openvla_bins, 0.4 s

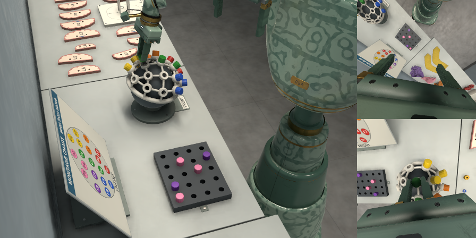R -124 -218 1543, -24 80 55, -45 -59 67, 23. L 138 -226 1039, -2 73 69, 74 47 -48, 110. Base. Camera 1959, 2 -73 -69

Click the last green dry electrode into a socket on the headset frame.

133 141 143 128 128 128 29 128 128 128 128 128 128 255 128 128 128
